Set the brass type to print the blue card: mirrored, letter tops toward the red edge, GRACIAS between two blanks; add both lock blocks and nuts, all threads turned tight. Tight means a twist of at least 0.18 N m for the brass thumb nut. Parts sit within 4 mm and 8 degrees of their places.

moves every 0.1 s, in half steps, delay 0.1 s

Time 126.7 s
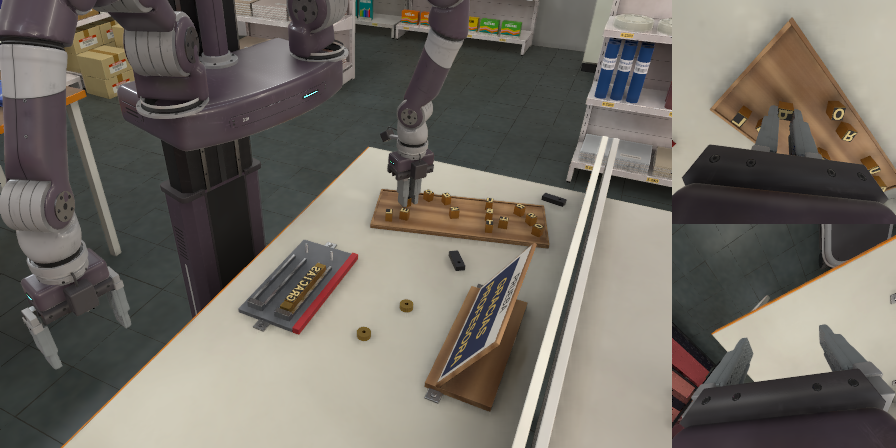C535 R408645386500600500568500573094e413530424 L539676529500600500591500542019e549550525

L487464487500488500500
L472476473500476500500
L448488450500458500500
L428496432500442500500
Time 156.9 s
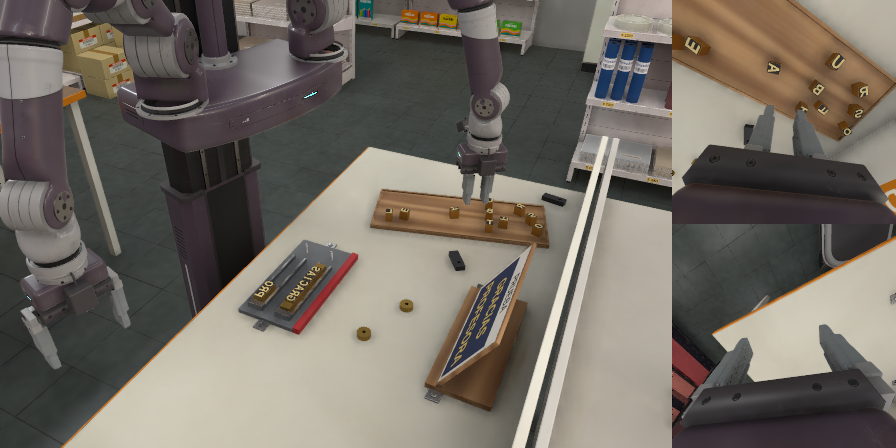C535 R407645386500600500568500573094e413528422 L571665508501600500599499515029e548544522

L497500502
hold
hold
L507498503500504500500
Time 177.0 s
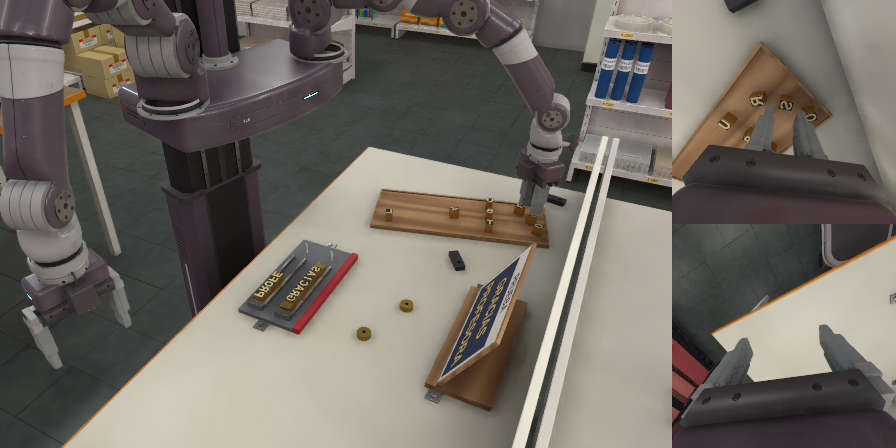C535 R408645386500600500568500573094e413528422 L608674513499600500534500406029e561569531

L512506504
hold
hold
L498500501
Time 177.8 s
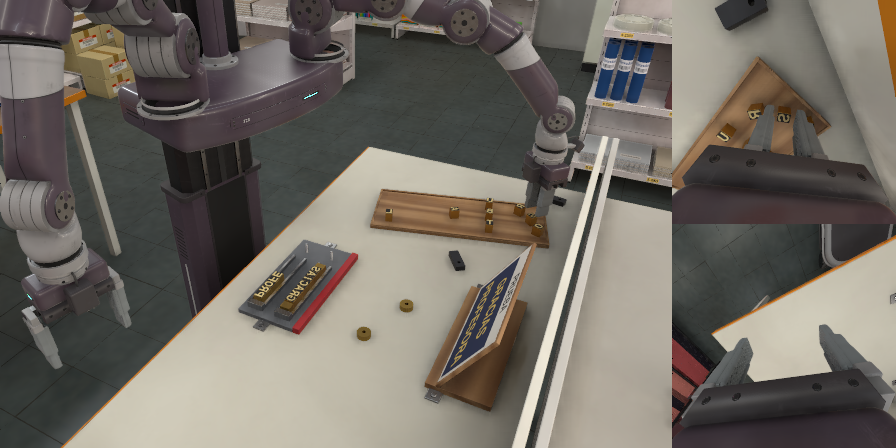C535 R408645386500600500568500573094e413528422 L610676514500600500534500406029e561572531

L499514498
L500518500
L498518501
L498514501
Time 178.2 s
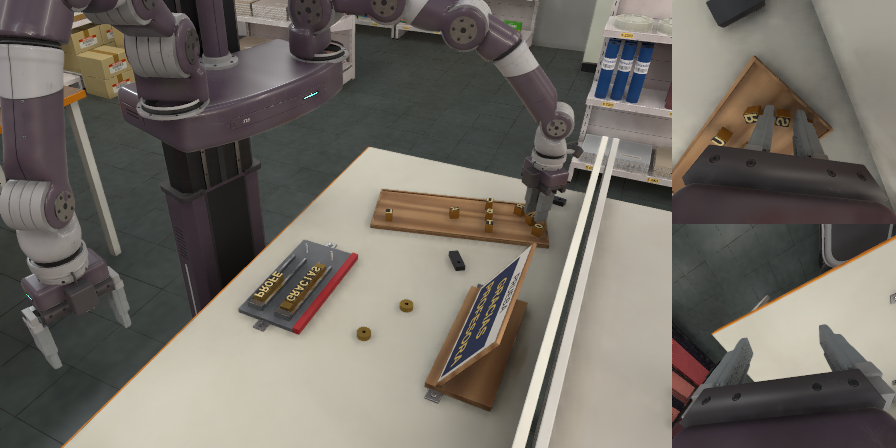C535 R408645386500600500568500573094e413528422 L610680513500600500534500406029e561576531

L498508501
L499502503500500500471
hold
hold
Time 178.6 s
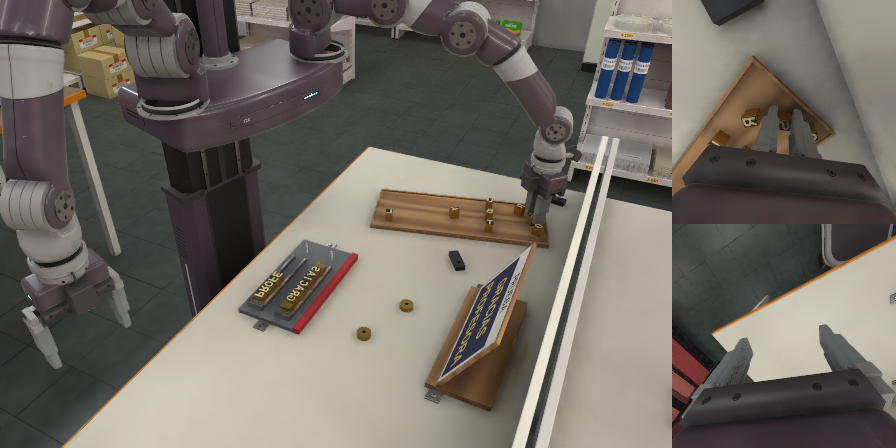C535 R408645386500600500568500573094e413528422 L610681513500600500533500406019e561577531

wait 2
L498492501
L498480501
L498464501
L497454502
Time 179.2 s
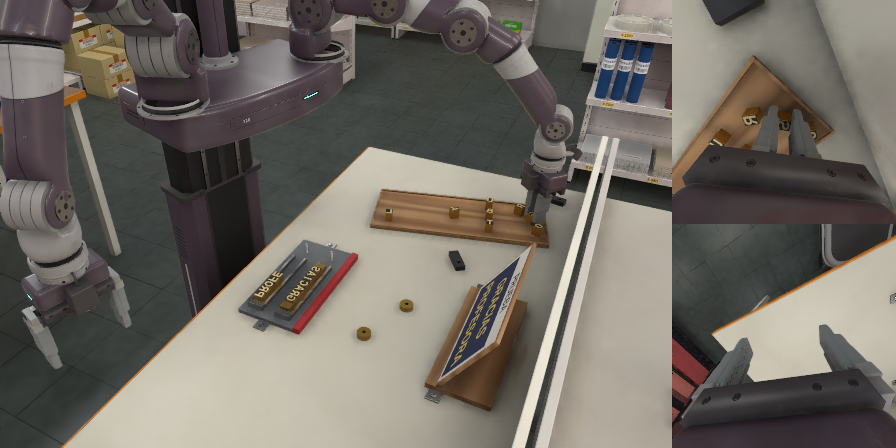C535 R408645386500600500568500573094e413528422 L610678513500600500534500406019e561573531

L486456497500498500500
L467468492500494500500
L437484482500490500500
L405492472500486500500
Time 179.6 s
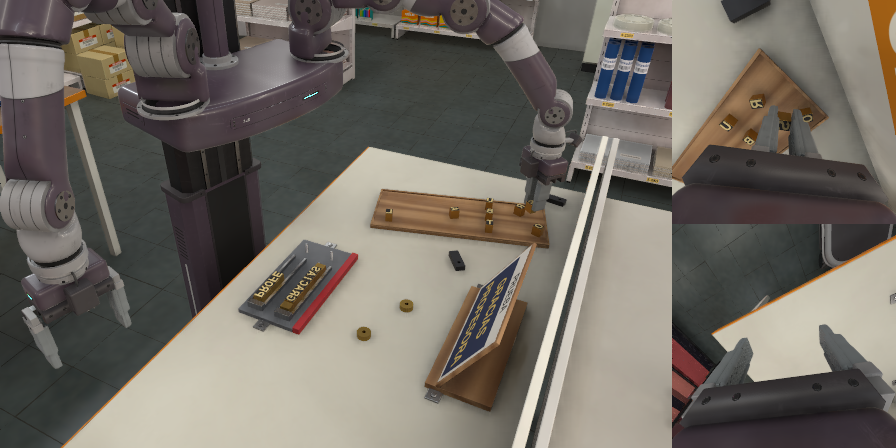C535 R408645386500600500568500573094e413528422 L605671512501600500536500407019e559561529

L385496465499482503500
L374498463499482503500
L370498460501482502500
L370498460501480502500
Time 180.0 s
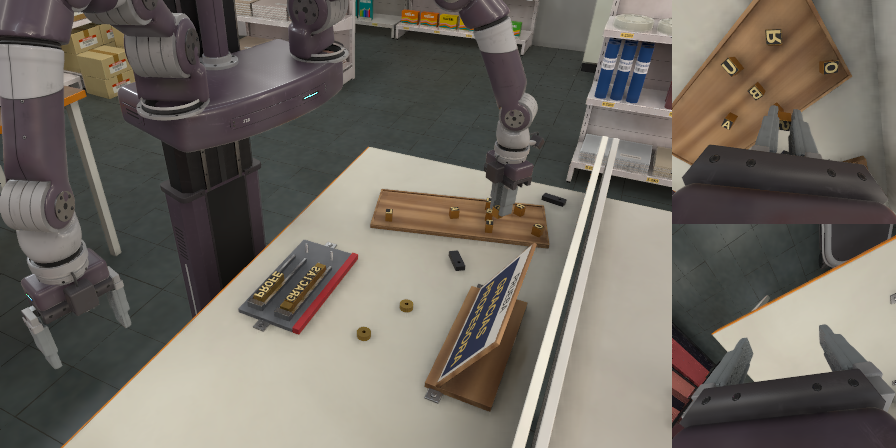C535 R408645386500600500568500573094e413528422 L580670504501600500548500412019e549551519

L372500459499480503500
L373500461498480501500
L371500462498480501500
L373498461499480503500
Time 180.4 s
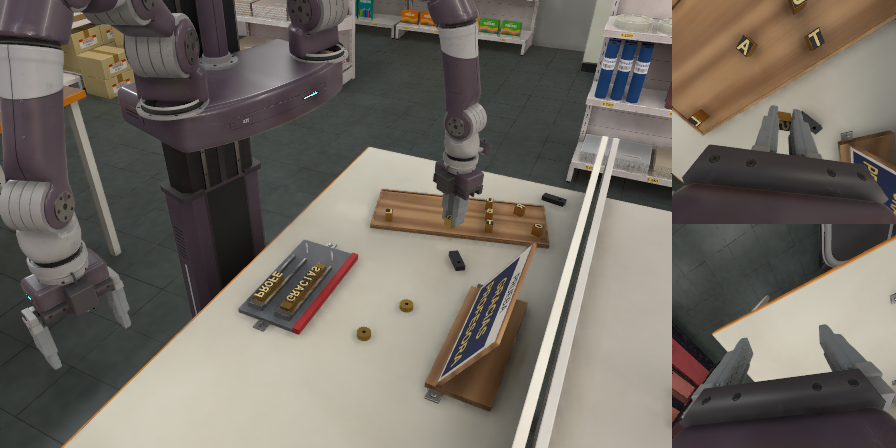C535 R408645386500600500568500573094e413528422 L549670494501600500562499422019e535546508

L371498462499480503500
L372500464501480502500
L373500461500480500500
L374500460500480500500
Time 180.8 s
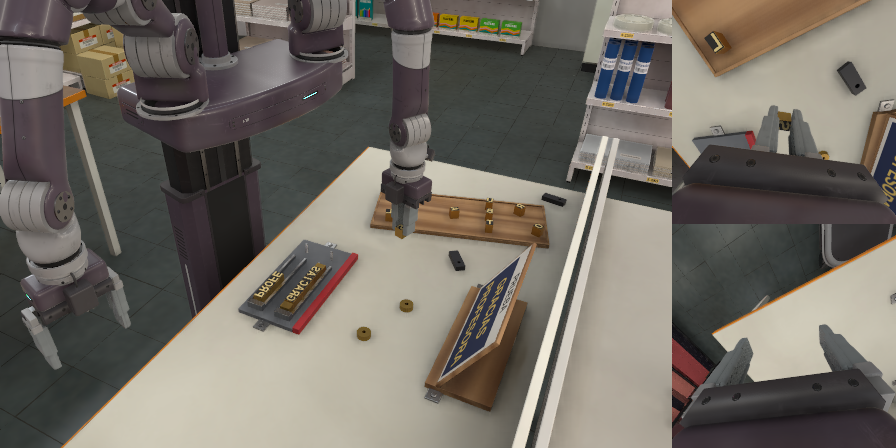C535 R408645386500600500568500573094e413528422 L524670486500600500572500431019e516544496

Re499502498 L374500460500480500500e393502467
L374500460500480500500e387502476
L373498458500480500500e387502480
L373498458500480500500e392506484
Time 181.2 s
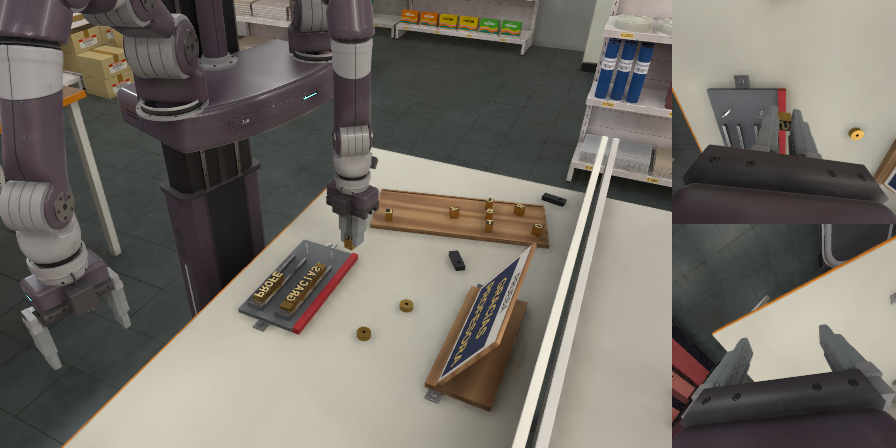C535 R408645386500600500568500573094e413528422 L497670477500600500582500442019e492544489

L381502463498482501500e403510491
Re499502498 L393508467498484501500e418518496
L423510477499488503500
L457512487499494503500
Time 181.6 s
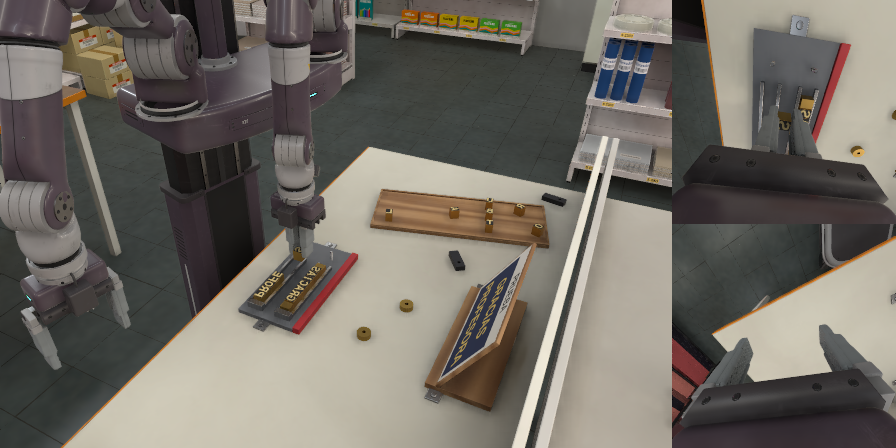C535 R407645386500600500568500573094e413528422 L472671470501600500588499453019e475547488

L481510493
hold
hold
hold
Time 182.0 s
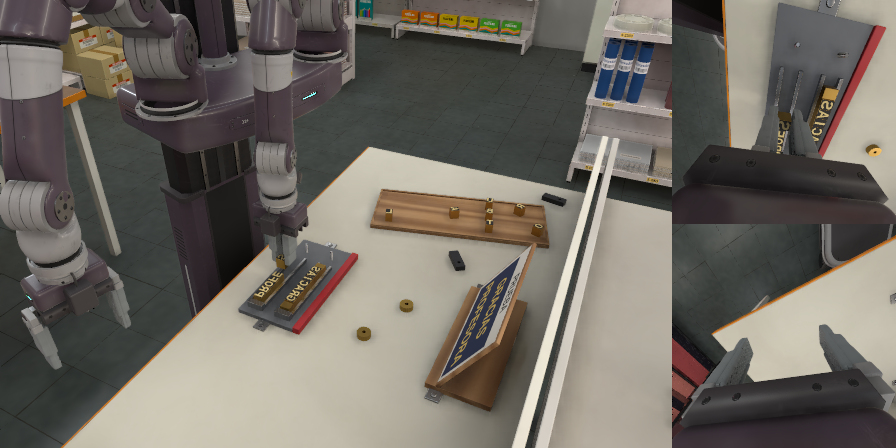C535 R408645386500600500568500573094e413528422 L469673468500600500589500454019e473549488

L499500503
L499508503
L499516503
L501520502
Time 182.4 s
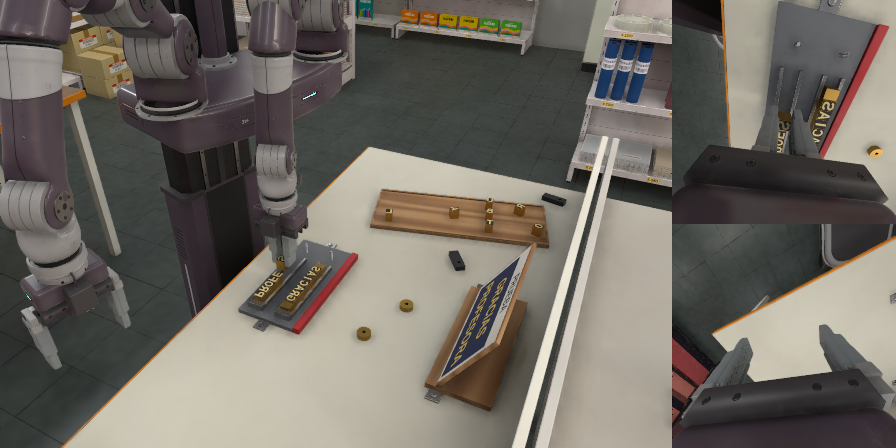C535 R408645386500600500568500573094e413528422 L469675468500600500589500454019e473551487

L500520500
L499518498
L497514499
L497508499
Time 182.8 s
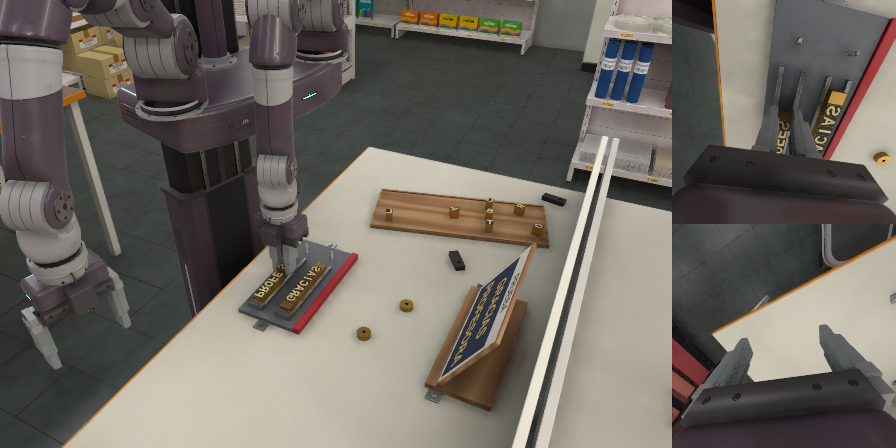C535 R408645386500600500568500573094e413528422 L468680467500600500589500454019e473555486

L497504499
hold
hold
L500498500
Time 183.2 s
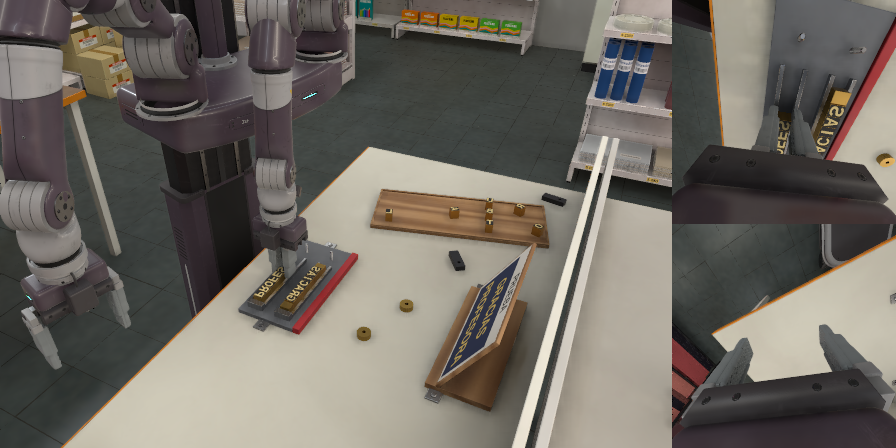C535 R408645386500600500568500573094e413528422 L468680467500600500589500454019e473556486

hold
L500498500500498500510
hold
hold
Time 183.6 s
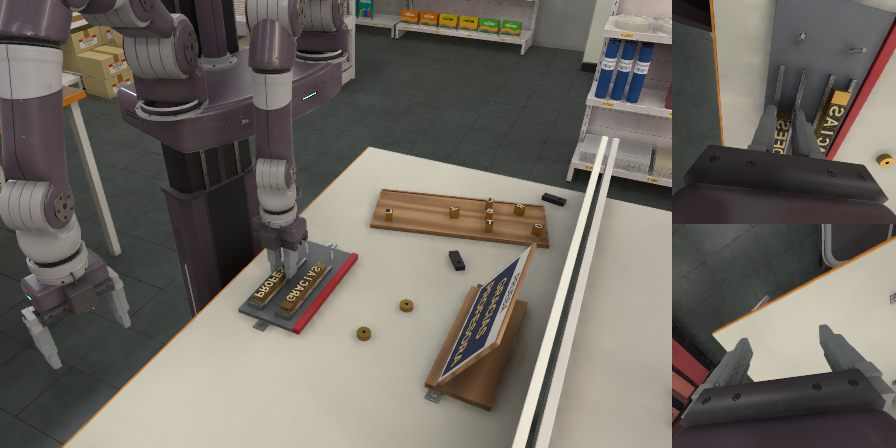C535 R408645386500600500568500573094e413528422 L468680467500600500589500455029e473556486

hold
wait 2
L499494503
L499484503
L500476504
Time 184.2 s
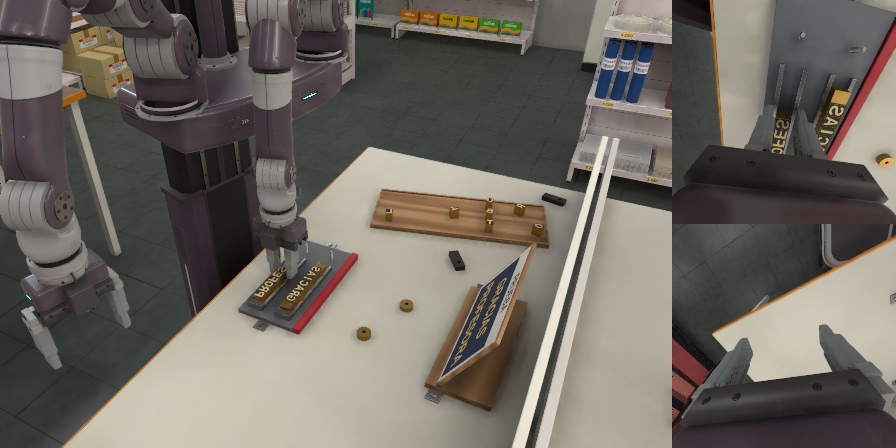C535 R408645386500600500568500573094e413528422 L468679467500600500589500455029e473555486

L506468506
L513466506500502500500
L539476514
L568490519500504500500
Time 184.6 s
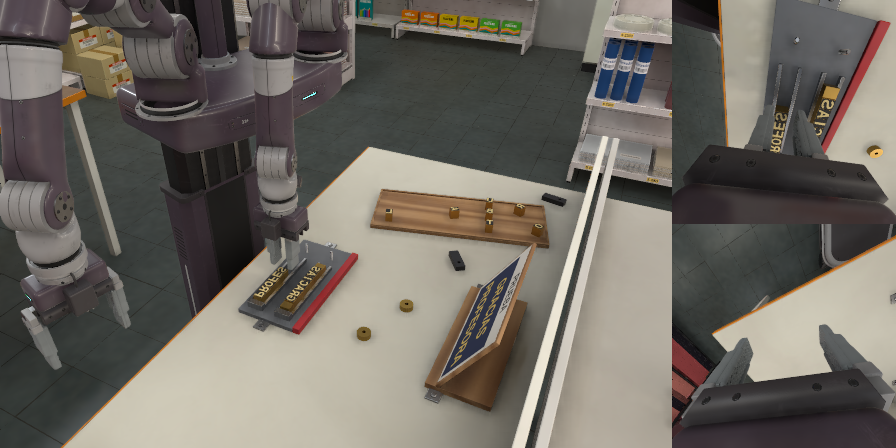C535 R408645386500600500568500573094e413528422 L470673467500600500589500454029e476549488

L596496526500506500500
L612498532500508500500
L621500536500508500500
L623498535499508498500
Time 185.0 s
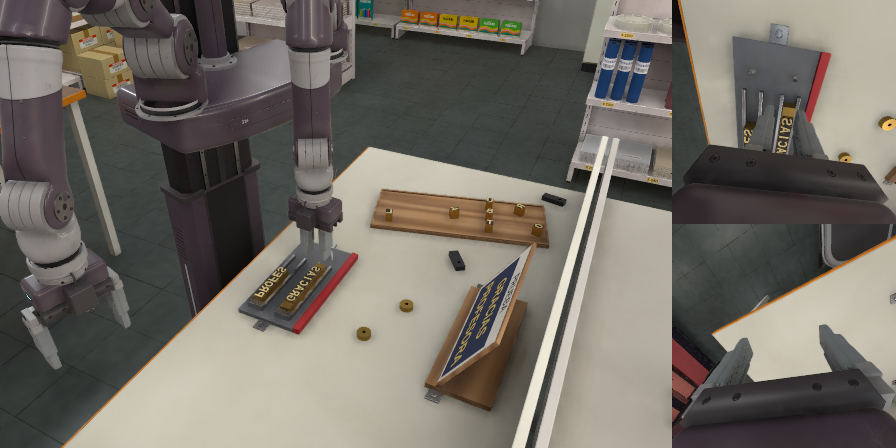C535 R408645386500600500568500573094e413528422 L492672473499600500587501450029e495547489

L622498538499508498500
L623498535500508500500
L624500534500508500500
L624500534499508498500
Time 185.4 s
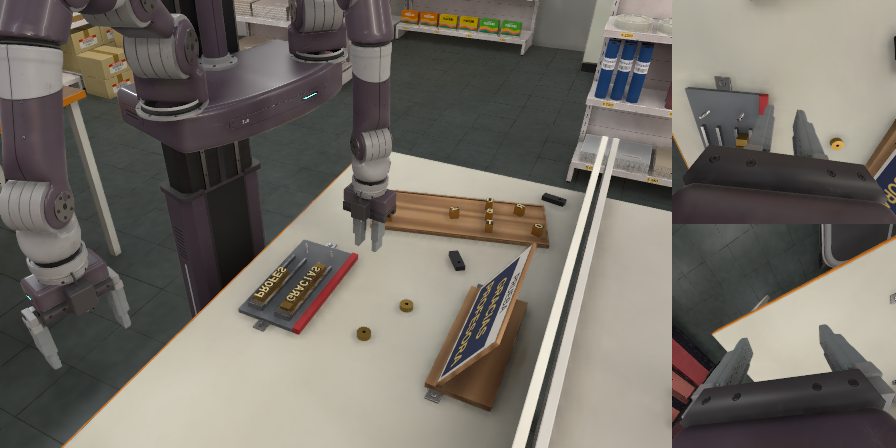C535 R408645386500600500568500573094e413528422 L519672480499600500584501445029e517547495

L623500535501508497500
L624500534501508497500
L623500535502508499500
L624498534501508497500
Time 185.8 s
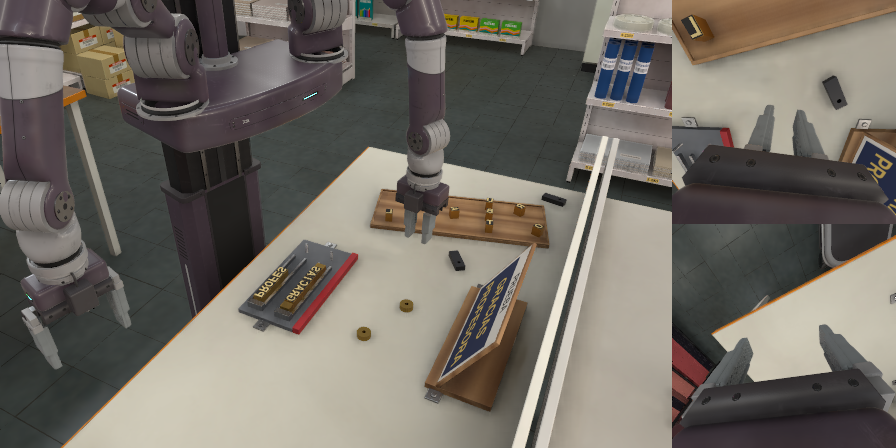C535 R408645386500600500568500573094e413528422 L545673487499600500580500440029e535549505

L624498534501508497500
L624498534499508498500
L625500536499508498500
L625500536501508497500
